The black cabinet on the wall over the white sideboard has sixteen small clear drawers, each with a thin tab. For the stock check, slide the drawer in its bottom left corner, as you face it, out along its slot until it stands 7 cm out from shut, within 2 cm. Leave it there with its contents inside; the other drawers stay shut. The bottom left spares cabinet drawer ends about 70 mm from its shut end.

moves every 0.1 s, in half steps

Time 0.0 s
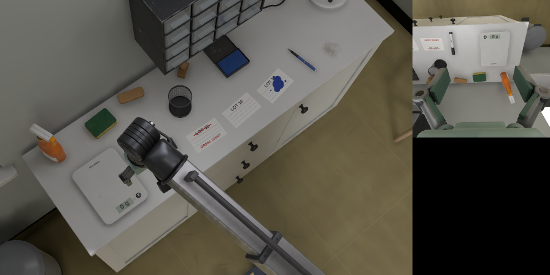C569 R480817348500600500422500438096e499768334

hold
R506504508500504506500
R517512520502512515500
R529522537503520527500
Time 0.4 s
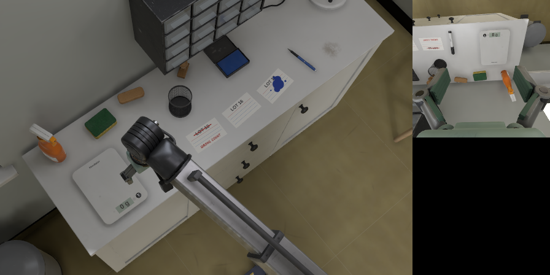C569 R481818349496600501420497440096e501769334

R541530550505526537500
R546534560504528541500
R549536565505530542500
R550536567505530545500
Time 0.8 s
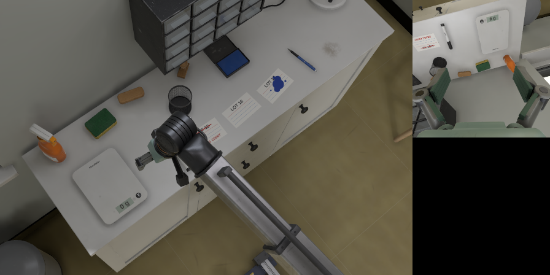C569 R487823357478597504415483451096e518775339

R549536568505532545500
R551536569505532545500
R549536571505532545500
R548536570507532544500
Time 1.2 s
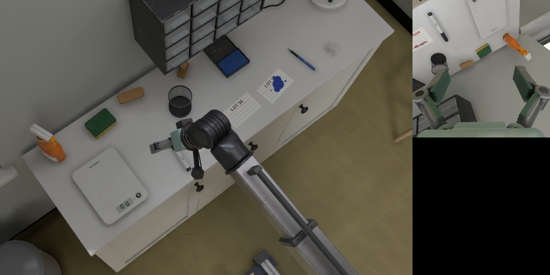C569 R496829370454588514414460467096e536785344

R546536571507532544500
R547536574507532544500
R547534574505530545500
R545534575504530544500
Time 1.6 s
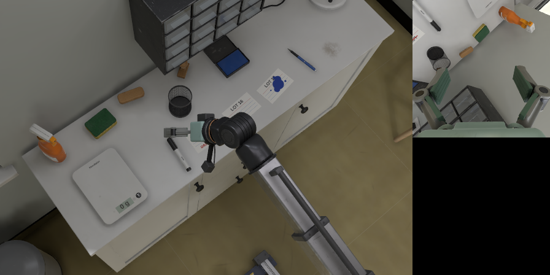C569 R503835381438574525422441479096e551797347

R542532576504532544487
R540534579505532542500
R538534580507532544474
R537534582507532544500
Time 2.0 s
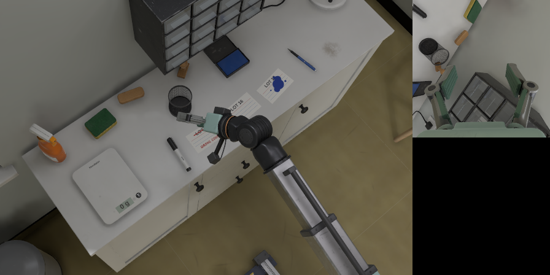C569 R509840393428557538435425490070e563809351

R534532582507532544479
R530530583505532545500
R525530586505532545485
R519528587505532545500
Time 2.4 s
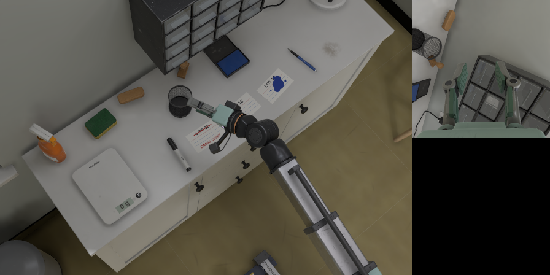C569 R513845406424538552454411497044e569823355

R513526590505532542486
R506524589505532542500
R496520588505532542500
R490514577506530541500
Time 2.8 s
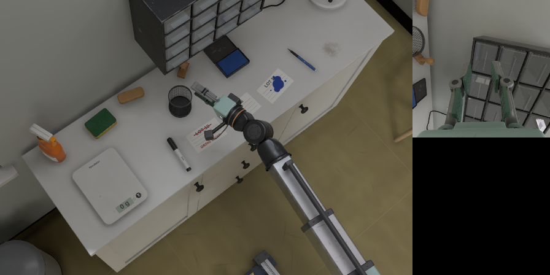C569 R514848420427518566476403500032e569836361

R486510563505526537500
R484506550503524532500
R485504538501520525500
R487502529501516523500
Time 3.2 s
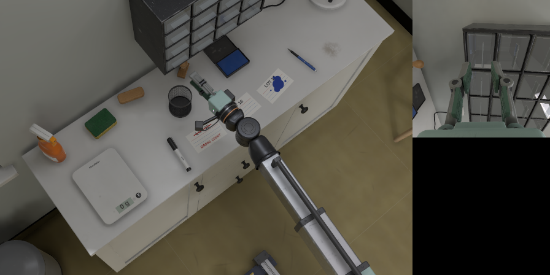C569 R511849428434505575493400500032e563844365

R488502522501514517500
R492502515501510514500
R495502509
hold
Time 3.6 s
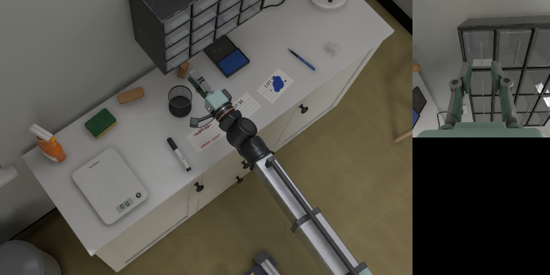C569 R510850431437500578500400500032e559847365

hold
hold
hold
R497498503
R487498515
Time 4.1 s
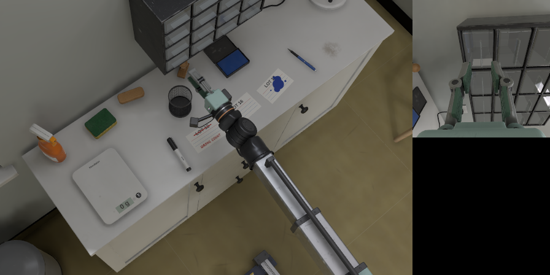C569 R510849431438500578500400500032e559848366

R476498530
R464500543
R460500548
R463500545
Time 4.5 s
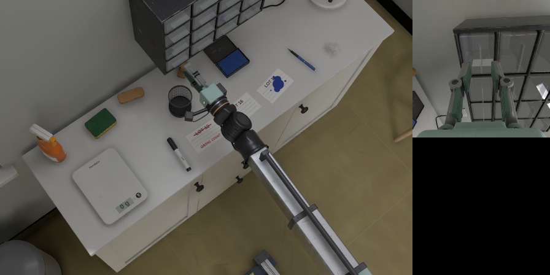C569 R506849436438500578500400500032e555848371

R471500536
R480500525
R488500516
hold
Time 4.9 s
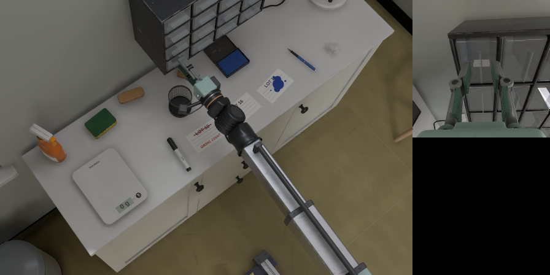C569 R502849441438500578500400500032e551848376

hold
R499500501500500500468
R500500500
hold
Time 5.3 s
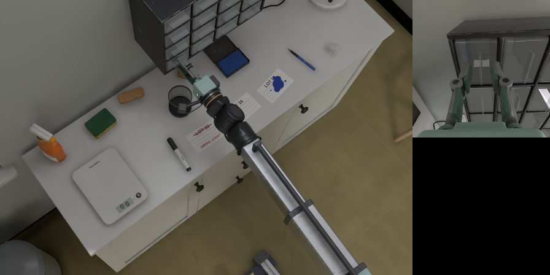C569 R501849442438500578500400500023e551848376

hold
hold
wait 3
R508498491
R516498479
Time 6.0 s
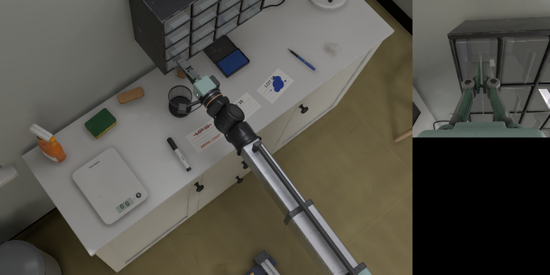C569 R501849442438500578500400500003e551848376

R529498464500500500500
R538498451
R545498444
R545498444
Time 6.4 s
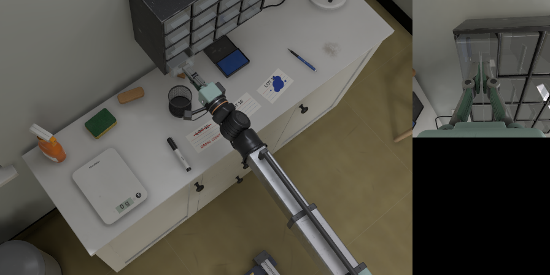C569 R506849435438500578500400500003e556848370

R538498451
R531498463
R519498476
hold
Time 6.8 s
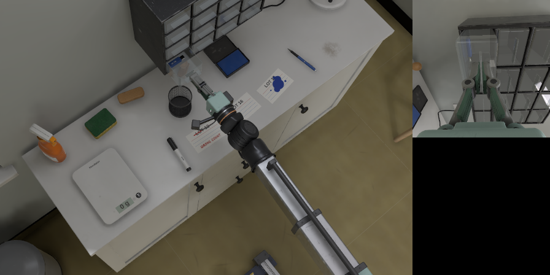C569 R511849429438500578500400500003e561848363

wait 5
R501498499
hold
hold
R501496499500500500534
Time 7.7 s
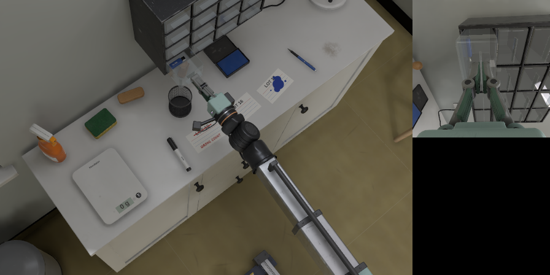C569 R512849428438500578500400500003e561847362

hold
hold
hold
R499502501
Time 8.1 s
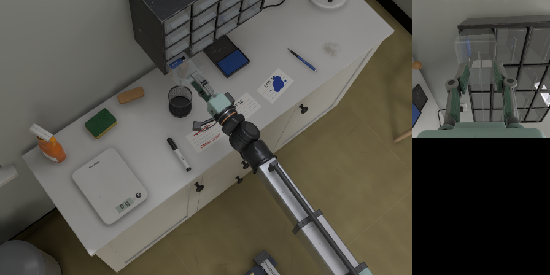C569 R512849428438500578500400500040e561847362

hold
R509502490500500500530
R524500470
R546500442500500500540
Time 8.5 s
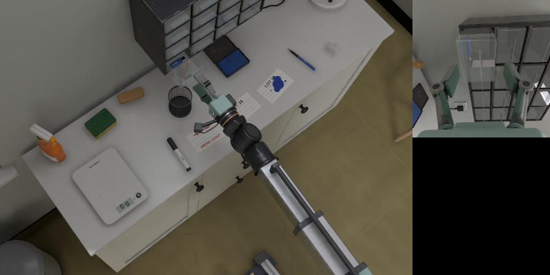C569 R514849425438500578500400500074e562847361

R565498419500500500525
R574500408
R570500413
R556500432
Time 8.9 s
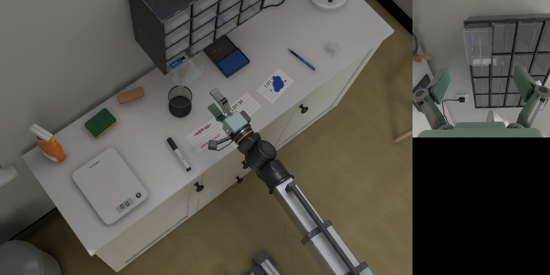C569 R525849412438500578500400500096e573847348

R532500459
hold
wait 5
R501502501
hold
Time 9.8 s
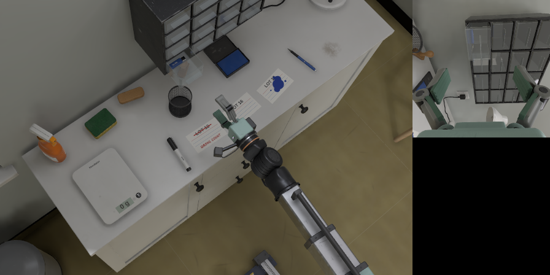C569 R528849408438500578500400500096e577847343

hold
hold
hold
hold
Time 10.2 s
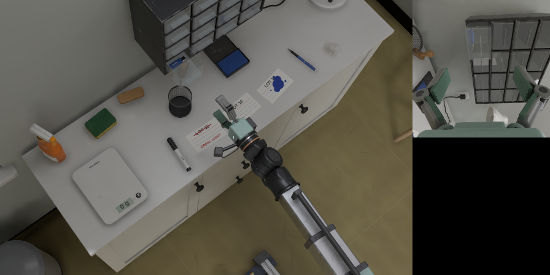C569 R528849408438500578500400500096e577847343

hold
hold
hold
hold
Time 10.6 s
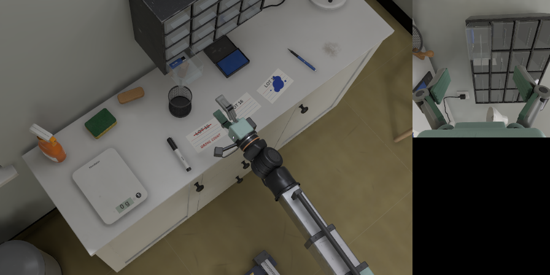C569 R528849408438500578500400500096e577847343

done
